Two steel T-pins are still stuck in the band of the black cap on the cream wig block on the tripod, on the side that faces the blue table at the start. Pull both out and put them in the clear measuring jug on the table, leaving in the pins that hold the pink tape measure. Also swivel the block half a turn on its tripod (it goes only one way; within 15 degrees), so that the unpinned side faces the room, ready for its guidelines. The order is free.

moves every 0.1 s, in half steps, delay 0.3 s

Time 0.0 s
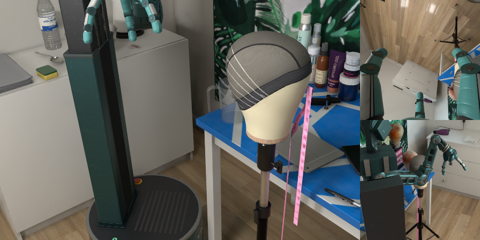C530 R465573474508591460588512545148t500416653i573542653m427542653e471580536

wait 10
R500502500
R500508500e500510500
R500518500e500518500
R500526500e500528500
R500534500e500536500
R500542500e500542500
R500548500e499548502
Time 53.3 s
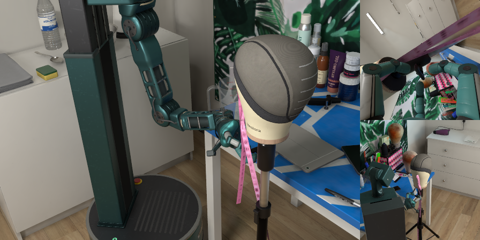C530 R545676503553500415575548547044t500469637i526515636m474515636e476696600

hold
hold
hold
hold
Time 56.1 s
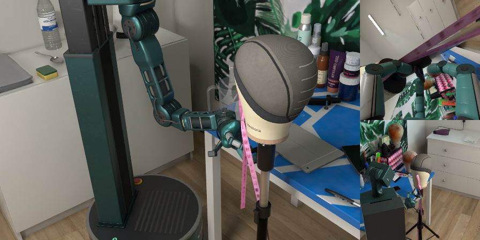C530 R545676502552500414575548545035t500473636i522513637m478513637e477696599

Rt500504500i495497500
Rt500504500i495497500
Rt500504500i495497500
Rt500500499i499499499
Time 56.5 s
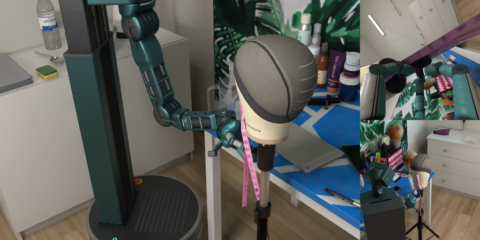C530 R545676502552500414575548545026t500478637i516509637m480512637e477696599

Rt500503498i495497496m505497498
Rt500505496i492496494m508495496
R500500500t500505497i493496495
R496500498500498500500t500505497
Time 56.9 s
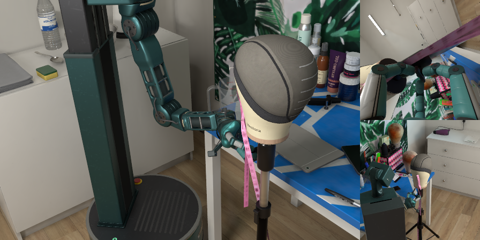C530 R545676502552500414575548545022t500480637i513507638m479512636e477696599

R493502496500494500500t500505497i491495494m507496496
R489502495500492500500t500506497i490494494m507496496
R489502495500492500500i490494493m508495495
R489502495500494500500i489494493
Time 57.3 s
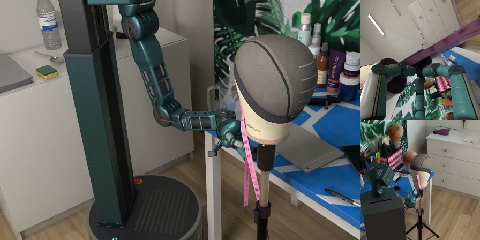C530 R545676502552500415575548546019t500482636i513507637m482510636e477696599

R493502496502496501500t500506497
hold
R498504499500500500500
hold
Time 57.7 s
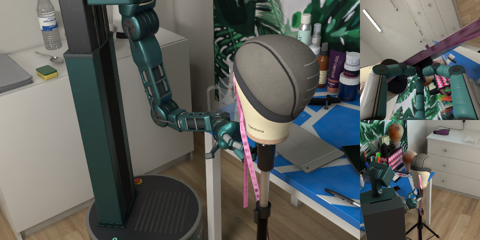C530 R543676501557499418572548550017t500483636i513508637m483510635e474696600

hold
hold
hold
hold
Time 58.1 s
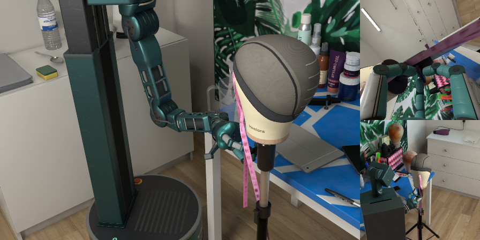C530 R543676501558500419572547551017t500484636i513508637m484509635e474696600

R498504499
hold
hold
hold
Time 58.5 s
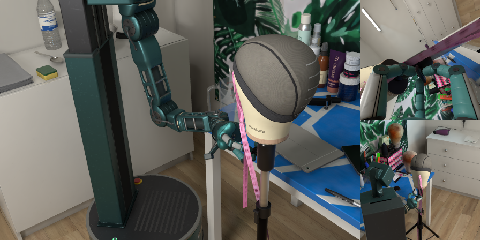C530 R543676501558500419572547551017t500484636i513508637m484509635e474696600

hold
hold
hold
hold
hold
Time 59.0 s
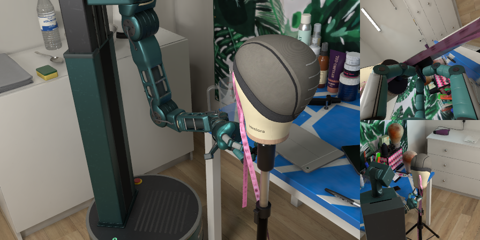C530 R543676501558500419572547551017t500484636i513508637m484509635e474696600

R498504499505500494500
R498504499512500486500
R500504500520502474500
R500504500528502462500t500506496i487493492m507496496
R500504500533502456500
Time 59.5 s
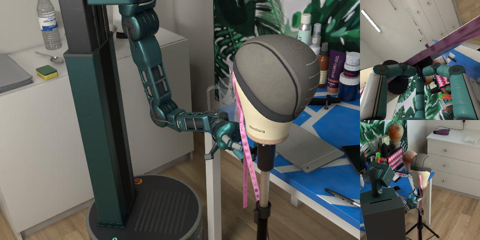C530 R543675501558499419573545552017t500484636i513508637m484509635e474696600

R500504500536500453500
R502504501536500453500t500505496i488493493m505497497
R502502501535502452500t500506496i487493492m506496497
R502502501535502452500
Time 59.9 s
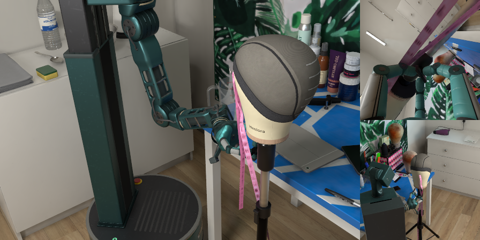C530 R543676501557499418582510557016t500484637i513508638m485509635e476696599

R503502499535500452500m506496496
R503502499534500454500
R502502501534500454500
R502500501535500452500
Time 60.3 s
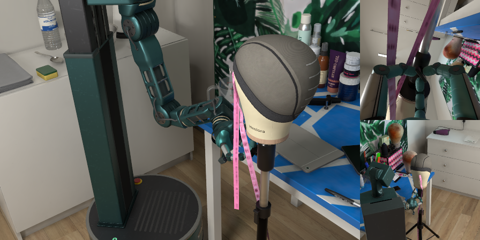C530 R543676501557500418577466553015t500484637i514508638m486508635e477695598

R502500501535500452500
R502500501533498456500i488493492m505497497
R502498501530498457500i487492492m506497497
R502498501522500469500i488493492m505497497
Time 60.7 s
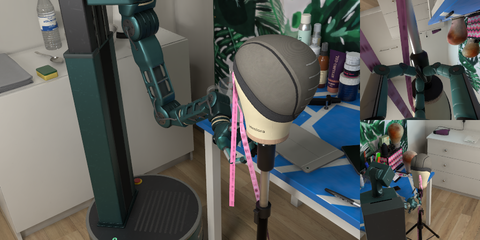C530 R543676501556500417558429540015t500484637i514508638m486508634e478695596

R502498501514500480500t500505496i488493493m504498498
R504498502507500490500t500506496i487492492m503498498
Ri486492491m503498498
Rt500507496i485491491m504498498
